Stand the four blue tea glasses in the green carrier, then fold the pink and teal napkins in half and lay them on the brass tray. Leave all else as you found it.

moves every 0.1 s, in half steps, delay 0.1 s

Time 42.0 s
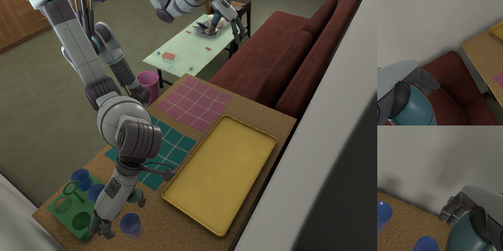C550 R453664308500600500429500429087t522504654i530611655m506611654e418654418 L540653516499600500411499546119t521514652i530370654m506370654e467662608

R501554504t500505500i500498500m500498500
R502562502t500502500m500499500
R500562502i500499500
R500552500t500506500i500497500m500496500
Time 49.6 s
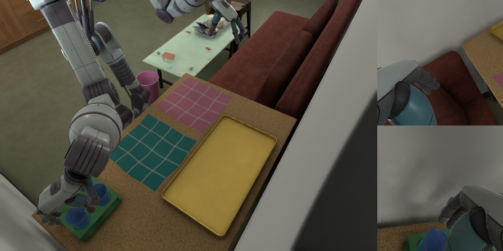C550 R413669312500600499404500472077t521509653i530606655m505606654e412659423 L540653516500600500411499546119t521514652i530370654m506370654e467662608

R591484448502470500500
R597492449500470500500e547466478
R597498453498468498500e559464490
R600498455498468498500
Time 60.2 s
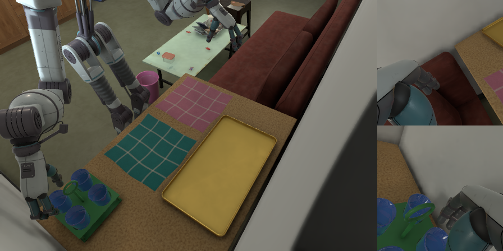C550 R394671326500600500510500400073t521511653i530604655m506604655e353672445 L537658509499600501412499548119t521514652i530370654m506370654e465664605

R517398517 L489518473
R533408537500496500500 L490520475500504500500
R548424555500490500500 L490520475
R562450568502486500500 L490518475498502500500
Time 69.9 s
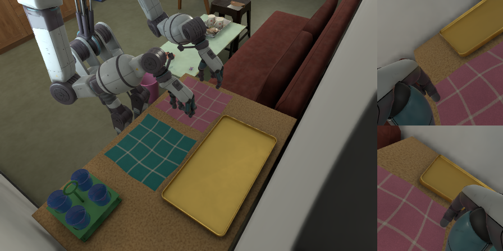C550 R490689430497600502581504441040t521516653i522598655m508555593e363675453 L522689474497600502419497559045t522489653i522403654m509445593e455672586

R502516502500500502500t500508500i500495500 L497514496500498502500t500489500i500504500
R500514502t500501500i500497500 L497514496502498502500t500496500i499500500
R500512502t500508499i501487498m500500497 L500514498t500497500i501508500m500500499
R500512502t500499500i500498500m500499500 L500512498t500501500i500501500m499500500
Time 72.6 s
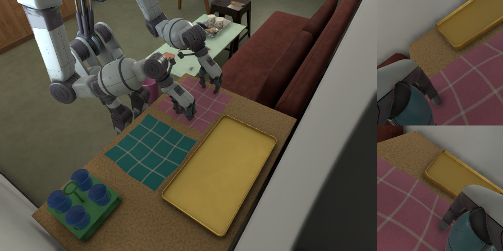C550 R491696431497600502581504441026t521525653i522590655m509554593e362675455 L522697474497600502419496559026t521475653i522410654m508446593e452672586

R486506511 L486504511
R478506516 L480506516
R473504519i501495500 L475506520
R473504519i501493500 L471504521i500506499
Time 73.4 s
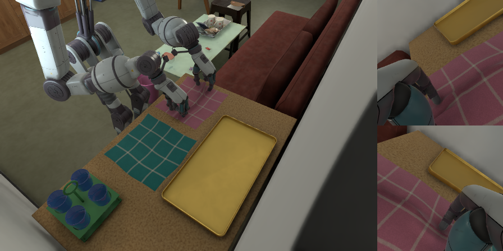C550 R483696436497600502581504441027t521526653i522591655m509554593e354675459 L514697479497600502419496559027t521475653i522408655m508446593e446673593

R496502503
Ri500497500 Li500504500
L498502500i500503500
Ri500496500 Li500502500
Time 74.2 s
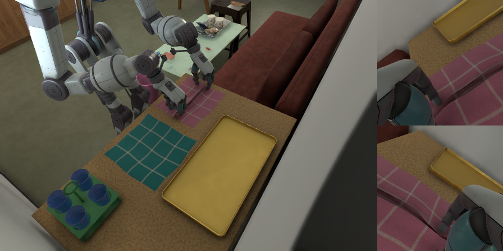C550 R482696437497600503581504441019t521530653i523585655m509554593e353674459 L513696480496600502419496559021t521470653i522413655m508446593e446672594

Rt500503500i501493500 L496506501500500500500t500496500i501507500
Rt500503500 L496504503t500497500i501507500
Rt500502499i501492498m500500499 Lt500496500
R498504502t501510497i502485496m500500496 Lt500495499i501509498m500500499
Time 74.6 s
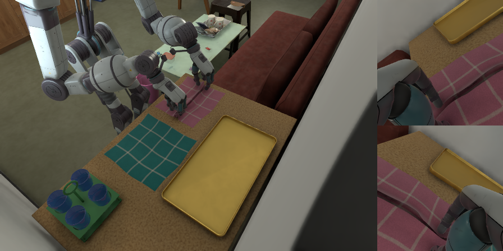C550 R482696437497600503581504441012t522536653i523583656m509554593e352674459 L513696480497600502419496559013t521465653i523417656m508446593e445672594

R498502502t501515496i503481495 L500502500t500499500i501504499m500500501
R500500502500500500500t501514497i502485496m500500496 Li501504499m500500501
Rt500508498i501493498m500500496 Lt500502500m500500501
Rt499489503i498513503m500500503 Lt500498499i500503499m500500499
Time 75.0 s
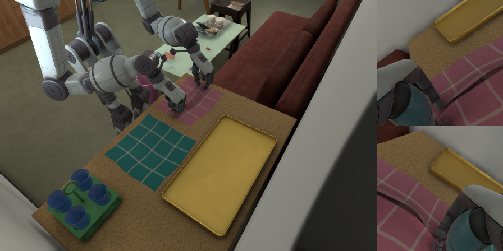C550 R481696438497600503581504442000t522548650i525567652m509554589e352674459 L513697480496600502419496559008t521462653i524422655m508446593e445672594

Rt499487503i498515503m500499504 Lt501494498i501507498m500500496
Rt499487503 Lt501493498i501507498
Rt499496501i499504501m500500502 Lt501493499i501507499m500500496
Rt500504500i500499500m500501501 L498502500t500493499i500506499m500500496
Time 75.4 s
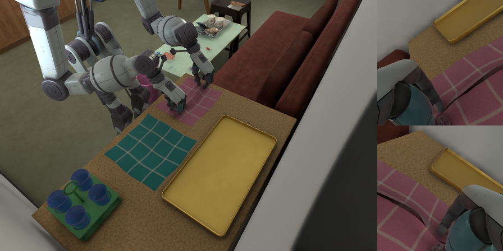C550 R482696438497600503581504442011t521536653i523580655m509554592e352674459 L513697480496600502419496559000t522457651i525428653m508446590e445672594

Rt500508500i500495500 Lt500493498i501506498m500500496
Ri501494500 L500504500t500493498i501506498m500500496
Rt500505500 Lt500494498i501506498m500500496
R498502500t500505500i501494500 L500504500m500500496
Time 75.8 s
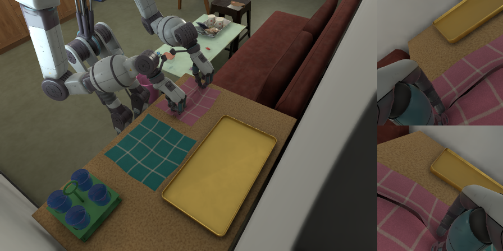C550 R482696438497600503581504442004t521542653i523577655m509554593e352674459 L513697480496600502419496559000t523452651i525432652m508445586e445672594

Rt500505500i501494500 Lm500500496
Rt500505500i500494500 Lt500494498m500500496
Rt500505500i501493500 Lm500499497
Rt500505500i501492500 L500504500
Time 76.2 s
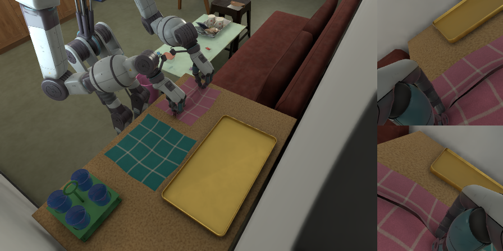C550 R481696438497600503581504441000t521548654i524572656m509554593e352674459 L513697480496600502419496559000t523452651i525433652m509445580e445672594

Rt500505500i501492499
R500504500t500505499 L500502500
Rt500509497i501490497m500500499
Rt501514495i502485495m500499496
R500502500t502518494i504481494
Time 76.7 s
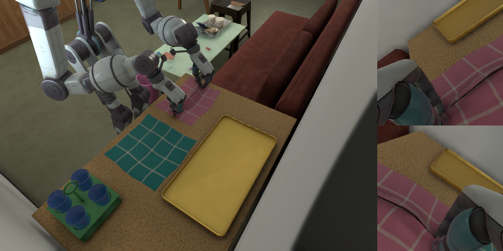C550 R481696438497600503581504442000t521549654i524569656m509555593e352674459 L513697480496600502419496559000t523452651i525433652m509444579e445672594

Rm500500496
R500502500m500500496
Ri501482493m500500496
Rm500500496
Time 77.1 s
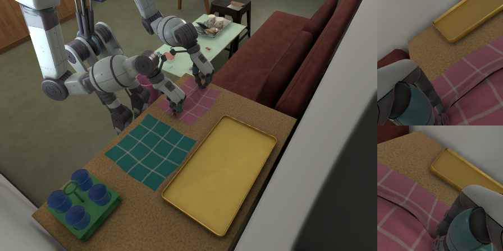C550 R481696438497600503581504442000t521550654i528566656m509554588e352674459 L513697480496600502419496559000t523452651i525433652m509444579e445672594

Rm500500496
Rm500500496
Rm500500496
Rm500501497
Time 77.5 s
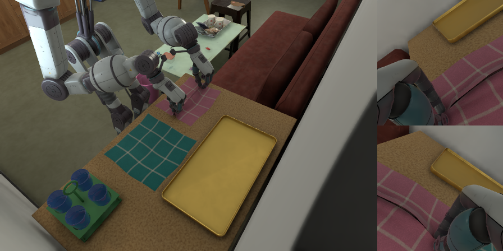C550 R481696438497600503581504442000t519550654i525567656m509554583e352674459 L513697480496600502419496559000t523452651i525433652m509444579e445672594

R500498498m500501498 L500498500
R500490500m500502498 L498488500
R502476502498500498500 L498474498500500498500
R502462502497500496500 L498458498497500496500
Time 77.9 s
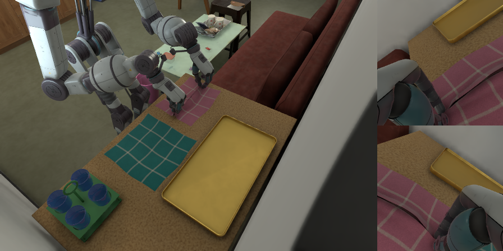C550 R481695438497600503581504442000t519550654i525567656m509555579e352674459 L512696480496600502419496559000t523452651i525433652m509444579e445672594

R500456502497502496500 L498450498497500496500
R500456502498502498500 L498452500497500496500
R502464502498500498500 L500462498
R500482502 L500480500500500498500
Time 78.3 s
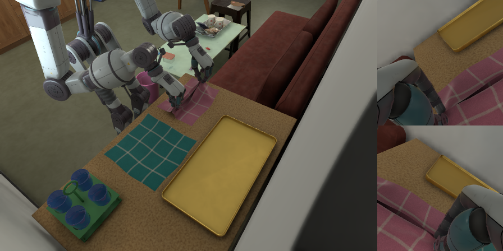C550 R482686438499600501581501441000t519550654i525567656m509556578e355675459 L512687480499600500419499559000t523452651i525433652m509444579e447672593

R500496500
L500500500
R500500500
hold
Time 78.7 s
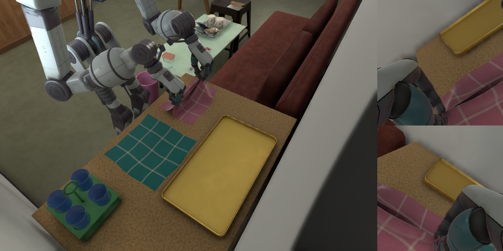C550 R482684438500600500581500441000t519550654i525567656m509556578e356675459 L512684480500600500419500559000t523452651i525433652m509444579e447672592

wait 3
L500502498
hold
L500500500
hold
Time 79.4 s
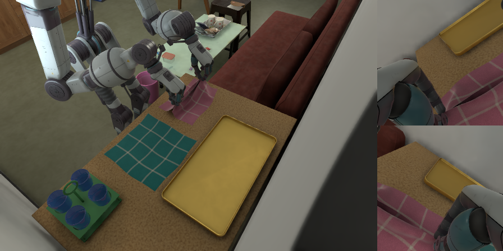C550 R482684438500600500581500441000t519550654i525567656m509556578e355675459 L512684480500600500419500559000t522452651i525433652m509444579e447672592

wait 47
Lt501493498
hold
hold
hold
hold
hold
Li501506498
hold
hold
hold
hold
hold
hold
hold
hold
hold
hold
hold
hold
hold
hold
hold
hold
hold
hold
hold
hold
hold
hold
hold
hold
hold
hold
hold
hold
hold
hold
R502476498498500498500 L502478498498500498500
R506452497495500495500 L506452497497500496500
R508426497495500493500 L507426495495500493500
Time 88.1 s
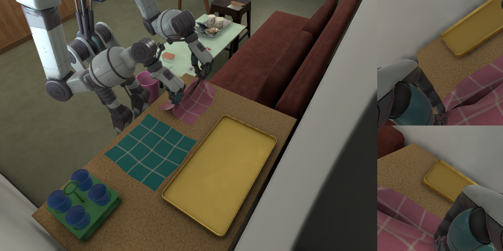C550 R482681438501600499581499441000t519550654i525566655m509556578e356675459 L512681479501600499419501559000t522452651i525433652m509444579e447672592

R511414492494500491500e539502479 L509414492494500491500
R517408479492500491500 L515410481494498491500
R527416465492500491500 L525416467494498491500
R538438447494498491500 L538436447494500491500
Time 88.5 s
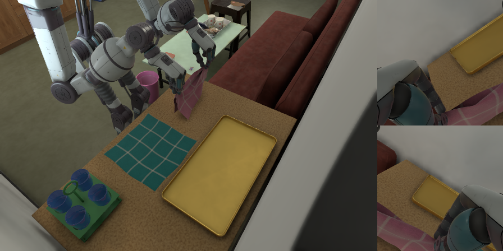C550 R485663435508600494580490441000t519550654i525566655m509556578e364675455 L515663476507600495419509558000t522452651i525433652m509444579e453672586

R547460431494498491500 L545460431494500491500e548490437
R551480420494500491500 L549480421492500491500e540490438
R551490418492500489500 L551490418492500489500e551482457
R551498418492500489500 L551498418492500489500e562478469
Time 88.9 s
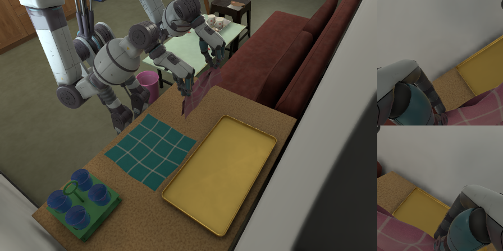C550 R495655420514599490580483443000t519550654i525566655m509556578e374674445 L525655461514599490420517558000t522452651i525433652m509444579e463670572

R553498416492500489500 L553498420492500489500e551480463
R553500418494500489500 L553500418490500490500e551476465
R553498416492500487500 L551498416490500490500e557470468
R551498416492498487500 L551498416492500489500e566462472
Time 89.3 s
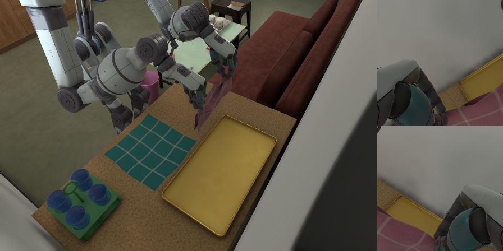C550 R507654402521597485579475444000t519550654i525566655m509556578e379671437 L537654443521597485421526556000t522452651i525433652m509444579e475666564

R551500416492498489500t504518494 L551500418490500490500e562462469
R553500416492500489500 L553500418490500490500e562458469
R553500418494500487500 L551502418490500490500e557460464
R553498418494500487500 L553498418490500490500e539468453
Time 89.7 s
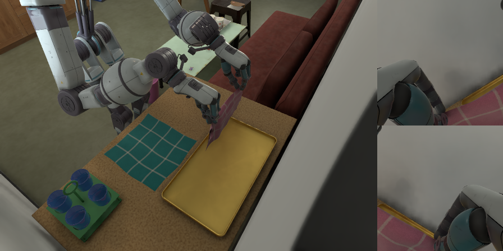C550 R518654384527594480577466446000t518550654i525566655m509556578e384668429 L548654426528594481423534554000t522452651i525433652m509444579e489657556

R551500418492500489500 L551500418492500489500e519476442
R551500416492500487500 L551498418492500489500e510478437
R551500416492498487500 L551500418490500490500e507478436
R551502418492498489500 L551504418490500490500e505476436
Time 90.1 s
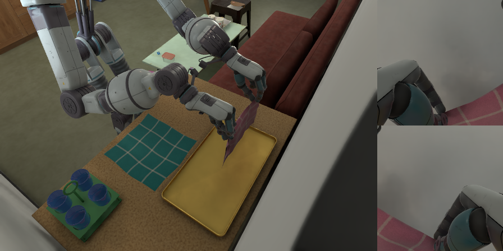C550 R529653366534591476574458448000t518550654i525566655m509556578e391664421 L559653408535591476426542552000t522452651i525433652m509444579e495650544

R553500418492500489500 L553504420492500489500
R554506424494500489500 L554506426492500491500
R552518434495500493500 L552516434495500493500
R545530452 L545530452
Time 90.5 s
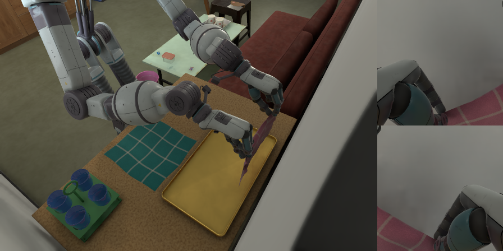C550 R541654349540587472572451450000t518550654i525566655m509556578e398659415 L571654391540587473428548550000t522452651i525433652m509444579e496644529

R532540472 L532540472
R502550500500500498500 L504552499e490510504
R475554519 L475552519e482530527
R460552529 L460552529
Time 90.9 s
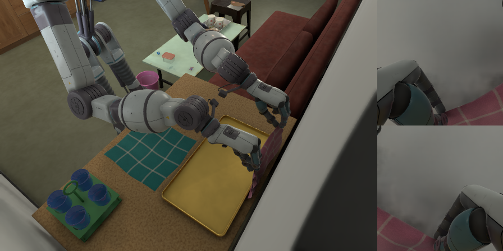C550 R545662345541587472571450451000t518550654i525566655m509556578e403657414 L575663387541587472429550550000t522452651i525433652m509444579e496641523

R460550529 L458550529
R460550527 L460550527
R460554527 L462554527
R460552529 L460552527
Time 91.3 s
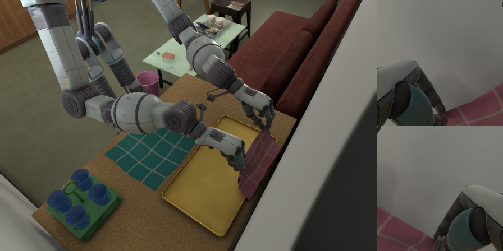C550 R536673351541586471571450451000t518550654i525566655m509556578e393663420 L566673393541586471429550549000t522452651i525433652m509444579e490650530

R460548529 L458548527e473530535
R458548527 L458548529e473528535
R458548527 L460548529e471528533
R460546527 L460546527e469526532
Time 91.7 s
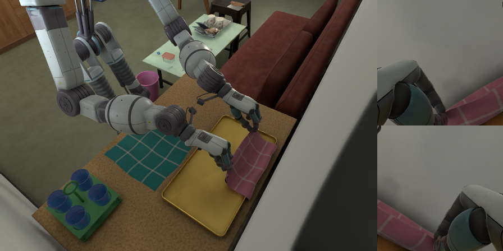C550 R529682356541586471571450451000t518550654i525566655m509556578e383667427 L558682398541586471429550549000t522452651i525433652m509444579e483657538

R464542524 L462542525e471524529
R471532521 L471534519e477518522
R480524516 L480526514
R489514508 L489514508
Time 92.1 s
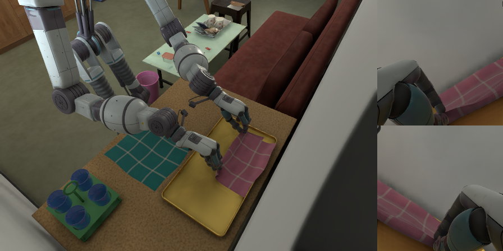C550 R521691362541586471571450451000t518550654i525566655m509556578e375670433 L550692404541586471429550549000t522452651i525433652m509444579e478662544

hold
hold
hold
hold
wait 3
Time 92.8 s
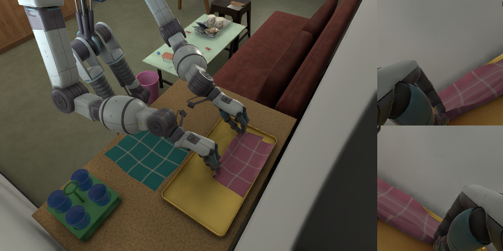C550 R520692362541586471571450451000t518550654i525566655m509556578e374671435 L549693404541587472429550549000t522452651i525433652m509444579e476662545

Rt504515495i502486495m500499501 L500498500t500495499i500504499
R500498500t504501498i500499499m500498506 Lt500504501i499495501m500500502
R498496500t504484500i498516501m500500507 L500496500t500515502i498484502m500501509
Rt504481500i497522500m500498510 Lt499520502i497479502m500501513
R498498502t502478500i497524500m500499509 L498498500
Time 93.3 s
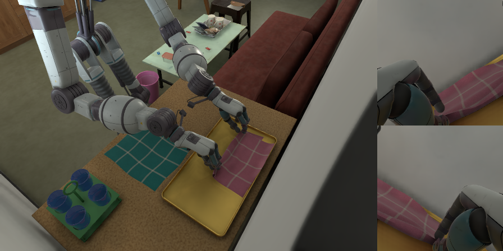C550 R520692362541586471571450451000t521543653i524572656m509555584e374671435 L549692404541587472429550549005t522460652i524424654m509445584e476662545

R498496502t500488500i499512499m500498505 L496496503m500500506
R493484505i500504499m500500503 L493484505t500503500
R487472508m500501502 L488472510
R484464511503500504500i500499500 L482462511501500504500
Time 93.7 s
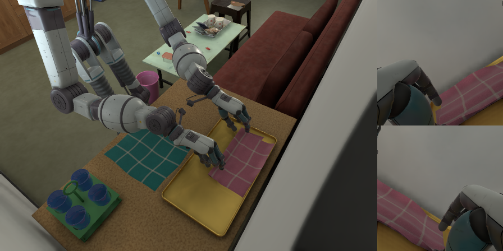C550 R519690363541586471571450451024t521527653i522589655m509553591e373671435 L548690405541586472429550549023t521472653i522412655m509446593e476663545

R482460513506500509500t500501500 L480460514506500509500
R483458509511500516500 L486458513511500516500
R485462505516500522500 L490462512514500522500e533480490
R488470502514500520500 L493466509514500520500
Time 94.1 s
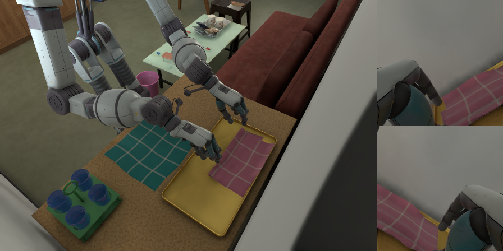C550 R514681365534591476575458448023t521528654i522588655m509554593e371669431 L544682408534591476425542552023t521472653i522411655m509446593e478662547

R490476504511500516500 L493474507513500516500
R492488503 L495486505
R498490500503500504500 L498492502503500504500
hold
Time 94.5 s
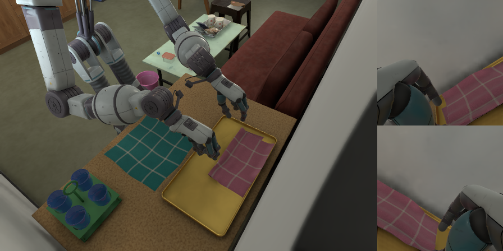C550 R512677366526595482578469446023t522528654i522588655m509554593e374667425 L543677410526595482422531554023t521472653i522411655m509446593e482659544

R502498500
R504502499 L504502497
R515508491 L514508489
R528514483502500502500e523490482 L527516479502500502500
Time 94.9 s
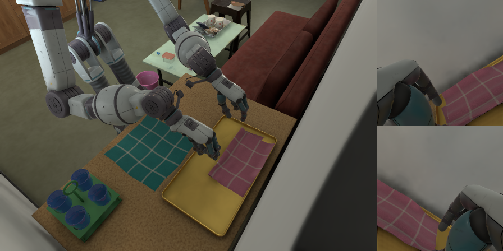C550 R513677366525595482578469446023t522528654i522588655m509554593e374667424 L543678410525595482422531554023t521472653i522411655m509446593e483659544

R540522475503498504500e539486477 L539524469503500504500
R549524467503498504500e549488479 L548526461503500504500
R550528469503500504500e552488485 L551530463503500504500
R548526472503500504500 L549528463501500504500
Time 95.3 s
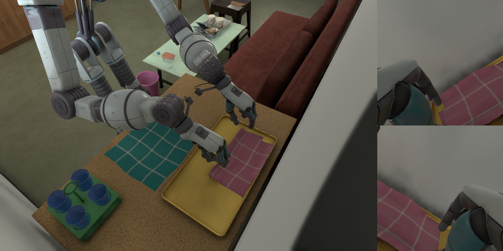C550 R522682361523596484579472446023t522528654i522588655m509554593e382664420 L552683403523596485421528555023t521472653i522411655m509446593e486655537

R541524477 L539526469
R530528483 L530530477500500502500
R518530489500500500500 L522532484
R511526492 L515526491
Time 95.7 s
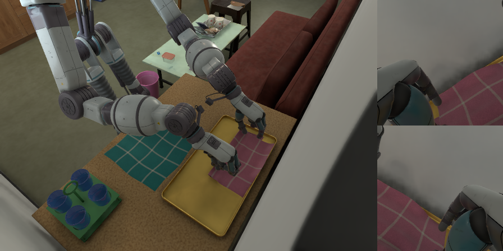C550 R529688356521597485580474445023t522528654i522588655m509554593e391662418 L560689397521597486420525555023t521472653i522411655m509446593e488650529

R505522495 L506524497
R504514497 L504516497
hold
R500504500
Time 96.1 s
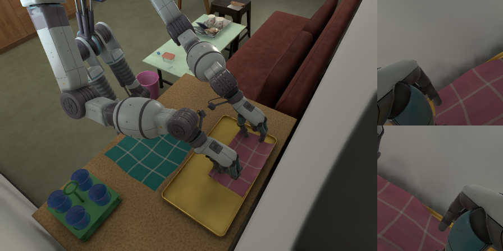C550 R531692355521597485580474445023t522528654i522588655m509554593e393662419 L561694396521597485421526555023t521472653i522411655m509446593e488649527

hold
L500502500
hold
hold
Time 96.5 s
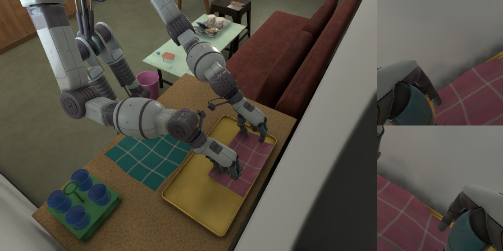C550 R531692355521597485580474445023t522528654i522588655m509554593e393662419 L561694396521597485421526555023t521472653i522411655m509446593e488650527

hold
R500502500 L500502500
hold
R502502500 L500504500
R502502500
L502504500
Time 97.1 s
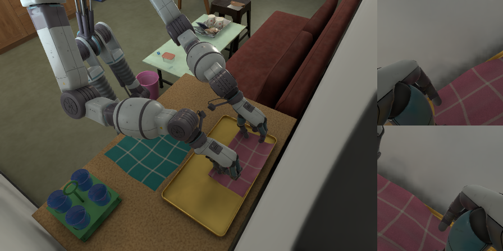C550 R531693355521597485580474445023t522528654i522588655m509554593e393662419 L561694396521597485421526555023t521472653i522411655m509446593e488650527

R500502500
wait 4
R502502500t500499500
L500502500t501501501
hold
Lt501502501
R500502498
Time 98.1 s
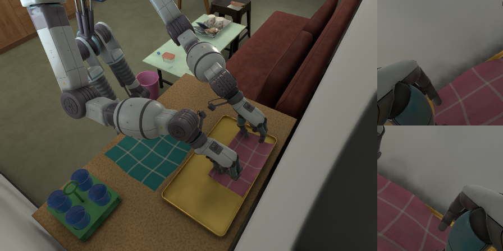C550 R531693355521597485580474445023t521528653i522588655m509554593e393662419 L561694396521597485421526555023t521472654i522411655m509446593e488649527

L502504500
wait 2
R500502500 L500504500t500502500
R498502502t500499499 L495504505
R495504505 L489504508
R489504508 L484504511t500503500
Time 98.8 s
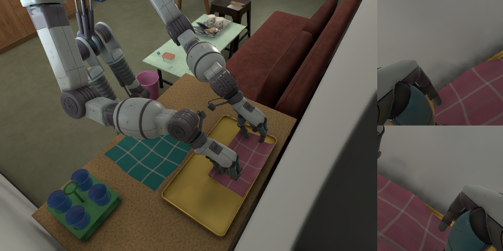C550 R531693355521597485580474445022t522529653i522588655m509554593e393662419 L561694396521597485421526555022t522471653i522411655m509446593e487650527

R487502508t499497500 L480506514
R485504509t499497501 L480506514t500504500
R487504508 L482506513
L489508508
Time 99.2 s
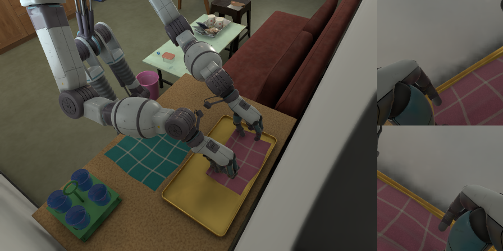C550 R528693357521597485580474445022t521529652i522588655m509554593e390663420 L557694399521597485421526555022t522471653i522411655m509446593e485652530

R498506500t500496501 Lt500505500
Lt500505501
Rt500495501
R500504500t500492501i500502500 L502504500t500509501i500497500
R502496500t500488501i499506500 L502496500t500514501i499494500
